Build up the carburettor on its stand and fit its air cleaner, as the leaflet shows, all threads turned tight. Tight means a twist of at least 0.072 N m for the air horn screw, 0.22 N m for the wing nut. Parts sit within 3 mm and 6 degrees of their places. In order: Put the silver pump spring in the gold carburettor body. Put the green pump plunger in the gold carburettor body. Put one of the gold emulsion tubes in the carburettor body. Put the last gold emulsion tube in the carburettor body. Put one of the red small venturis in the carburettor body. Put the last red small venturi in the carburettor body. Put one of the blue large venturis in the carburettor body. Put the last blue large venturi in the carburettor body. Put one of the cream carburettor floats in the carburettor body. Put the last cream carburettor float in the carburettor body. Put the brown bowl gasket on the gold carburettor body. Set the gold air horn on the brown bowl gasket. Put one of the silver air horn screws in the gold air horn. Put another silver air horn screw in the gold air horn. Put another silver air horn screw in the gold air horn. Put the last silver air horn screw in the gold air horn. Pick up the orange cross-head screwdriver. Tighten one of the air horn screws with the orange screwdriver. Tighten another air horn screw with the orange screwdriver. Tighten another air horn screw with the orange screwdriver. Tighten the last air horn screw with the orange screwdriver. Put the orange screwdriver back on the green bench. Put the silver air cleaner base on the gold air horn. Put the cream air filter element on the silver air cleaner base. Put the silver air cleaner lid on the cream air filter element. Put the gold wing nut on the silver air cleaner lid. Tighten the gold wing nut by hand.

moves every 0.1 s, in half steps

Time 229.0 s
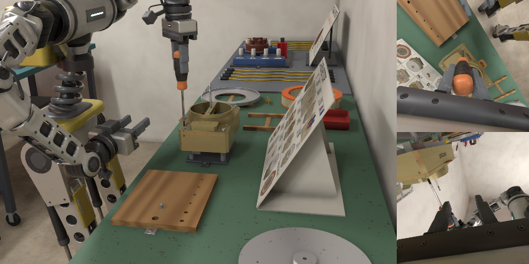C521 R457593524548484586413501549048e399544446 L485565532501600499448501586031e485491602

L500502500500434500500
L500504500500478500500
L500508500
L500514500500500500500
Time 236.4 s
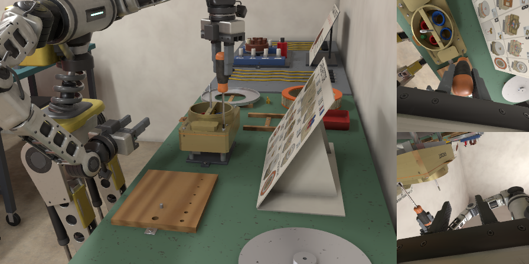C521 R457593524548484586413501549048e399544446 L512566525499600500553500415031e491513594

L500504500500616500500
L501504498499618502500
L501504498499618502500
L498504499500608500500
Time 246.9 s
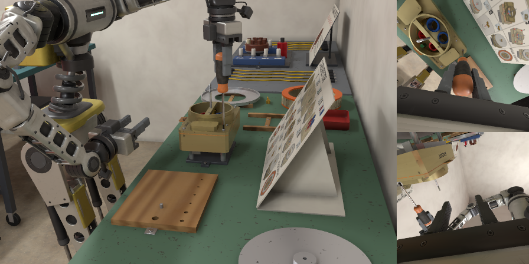C521 R457593524548484586413501549048e399544446 L511566525500600500533500406031e491513594

L500506500500620500500
L500506500500618500500
L500506500502610501500
L502506501502570501500
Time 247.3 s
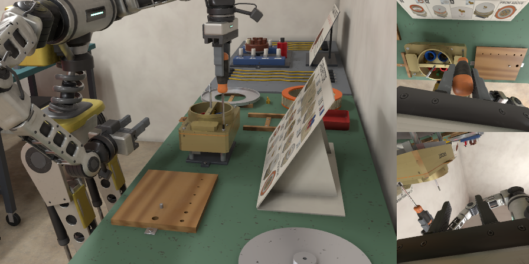C521 R457593524548484586413501549048e399544446 L511566525500600500450500414031e492515594

hold
hold
L500506500500502500500
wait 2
L500498500
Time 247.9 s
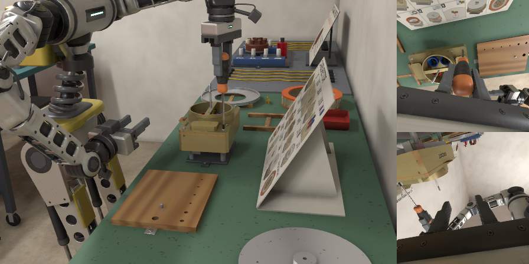C521 R456593524548484586413501549048e399544446 L511566525500600500441500420031e492515594

L500490500500492500500
L502490501500452500500
L502496501500408500500
L500500500500388500500
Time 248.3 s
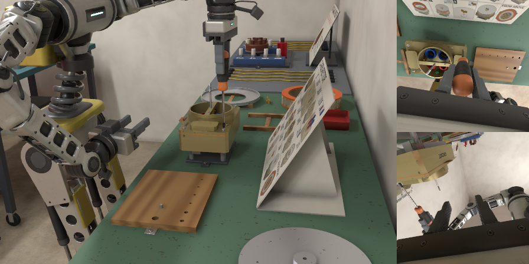C521 R457593524548484586413501549048e399544446 L512565525500600500473500404031e492514594

L500498500499384502500
L500498500499384502500
L502498501500384500500e496484502
L500500500500384500500
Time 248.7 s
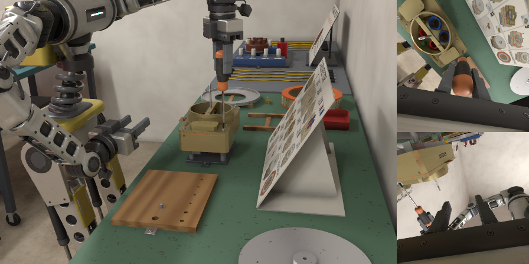C521 R457593524548484586413501549048e399544446 L512565525499600500558500418031e491512595

L497500500500384500500
L499500502500384500500
L500500500500384500500
L500500500500384500500
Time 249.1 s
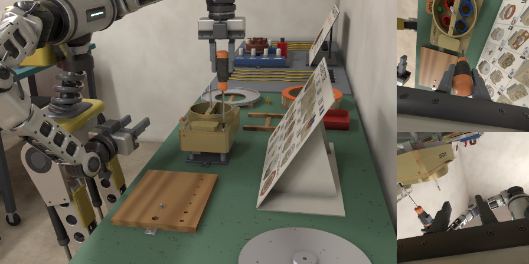C521 R457593524548484586413501549048e399544446 L511565525500600499600500493031e491510595

L500498500500384500500
L500498500500384500500
L500500500500384500500
L500500500500384500500e491482495
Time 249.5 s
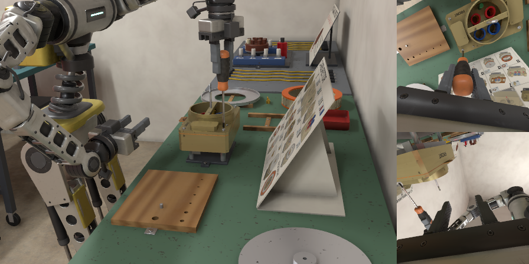C521 R457593524548484586413501549048e399544446 L512565525500600499568500573031e490507595

L500500500500384500500
L500498500500384500500
L500498500500384500500
L498500499500384500500
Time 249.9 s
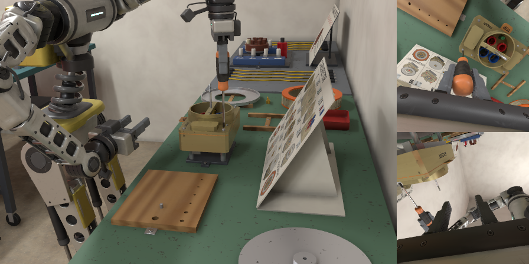C521 R457593524548484586413501549048e399544446 L512565525501600500486500599031e488504594

L498500499500384500500
L500500500500384500500
L502500501500392500500
L500508500500432500500
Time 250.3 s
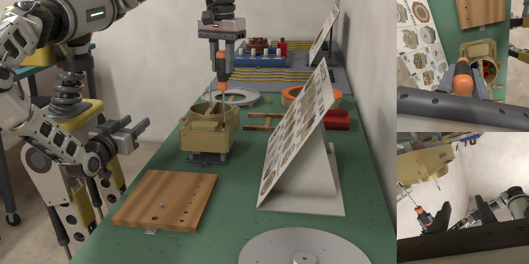C521 R457593524548484586413501549048e399544446 L512565525501600500416500554031e486501592

L498514499500484500500
L500512500500546500500
L500508500500594500500
L500506500502614501500e507512504
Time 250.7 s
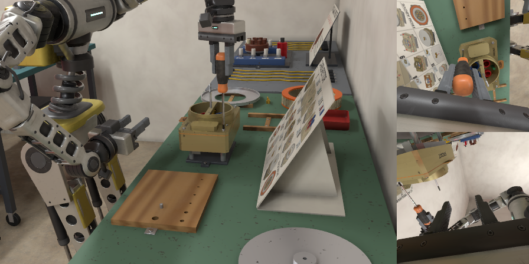C521 R456593524548484586413501549048e399544446 L511566525501600500432501573030e487503593

L500506500502618501500
L500506500500618500500
L500506503500618500500
L502506501500618500500
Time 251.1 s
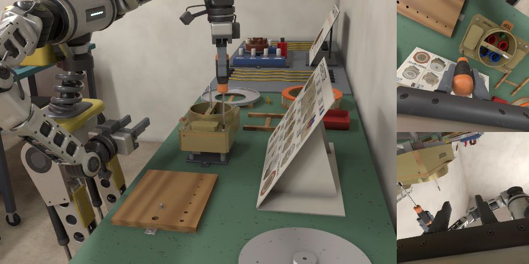C521 R456593524548484586413501549048e399544446 L511566525501600500514500599030e489506594

L502506501502618501500
L500506500502618501500
L502506501500618500500
L500506503500618500500
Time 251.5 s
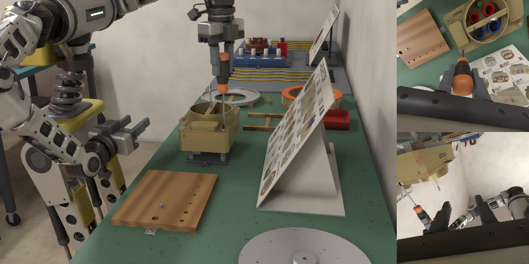C521 R456593524548484586413501549048e399544446 L511566525501600499586500552030e490509595

L502506501502618501500
L502506501502618501500
L500506500500618500500
L502506501500620500500e503508500
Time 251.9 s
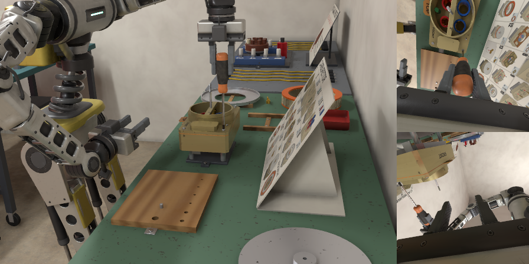C521 R456593524548484586413501549048e399544446 L511566525500600499594500466030e491512595

L502506501502620501500
L500506500502618501500
L500506500500618500500
L500506500500618500500
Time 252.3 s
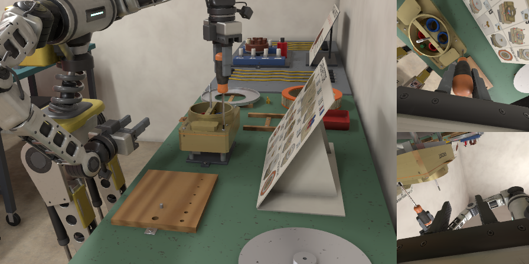C521 R457593524548484586413501549048e399544446 L511566525500600500533500405030e492513595

L500506500500618500500
L500506500502618501500
L500506500502610501500
L500506500500570500500
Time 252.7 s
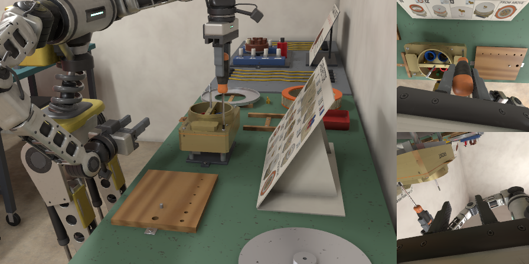C521 R457593524548484586413501549048e399544446 L511566525500600500450500414030e492515594

hold
hold
hold
L502498501
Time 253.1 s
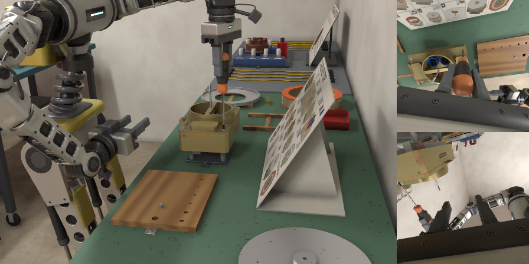C521 R457593524548484586413501549048e399544446 L511566525500600500441500419030e492516594

L502492501500494500500
L500490500500452500500
L499494502500406500500
L500498500500388500500
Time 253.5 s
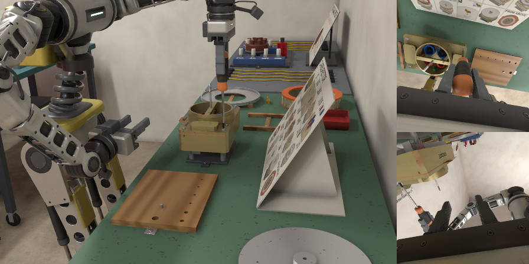C521 R457593524548484586413501549048e399544446 L511565525500600500484500401030e492515595

L502500501500384500500e497486500
L500500500500384500500
L500498500500384500500
L500500500500384500500
